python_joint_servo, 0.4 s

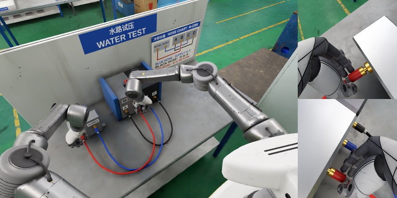R joints 93 30 -93 63 -89 90 -36, 688 -55 73, 6 30 -95, -3 -95 -31, 23, tips 15 29 134, 25 69 136, 6 69 135, -11 46 62. L joints 100 54 -117 75 -79 71 -54, 688 295 73, 5 -31 -95, -1 -95 31, 21, tips 15 -31 134, 26 -69 135, 7 -69 135, -11 -47 60. Torso joints 693. Base. Camera 126 238 876, 57 -36 -74, -54 -84 -1
right.servo_j([1.630, 0.517, -1.624, 1.094, -1.550, 1.565, -0.637])
right.gripper.move(0.023)
right.move_thumb(0.015, 0.029, 0.134)
right.move_index(0.025, 0.069, 0.136)
right.move_middle(0.006, 0.069, 0.135)
right.move_ring(-0.011, 0.046, 0.062)
left.servo_j([1.747, 0.949, -2.048, 1.306, -1.386, 1.231, -0.938])
left.gripper.move(0.021)
left.move_thumb(0.015, -0.031, 0.134)
left.move_index(0.026, -0.069, 0.135)
left.move_middle(0.007, -0.069, 0.135)
left.move_ring(-0.011, -0.047, 0.060)
torso.move(0.693)
base.move(0.000, 0.000, 0.000)

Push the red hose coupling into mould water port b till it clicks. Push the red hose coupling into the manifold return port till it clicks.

right.servo_j([1.630, 0.516, -1.624, 1.091, -1.549, 1.567, -0.640])
right.gripper.move(0.018)
right.move_thumb(0.016, 0.034, 0.134)
right.move_index(0.025, 0.066, 0.135)
right.move_middle(0.007, 0.067, 0.135)
right.move_ring(-0.011, 0.043, 0.071)
left.servo_j([1.747, 0.949, -2.048, 1.305, -1.385, 1.232, -0.942])
left.gripper.move(0.018)
left.move_thumb(0.016, -0.034, 0.134)
left.move_index(0.026, -0.066, 0.135)
left.move_middle(0.007, -0.067, 0.135)
left.move_ring(-0.011, -0.044, 0.071)
